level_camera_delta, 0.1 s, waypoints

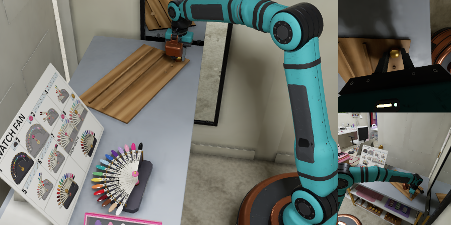R 69 943 1436, 0 100 0, 97 0 -26, 34. Camera 1729, 2 66 75, 100 -3 0

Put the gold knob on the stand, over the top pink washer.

R500502500500502500466
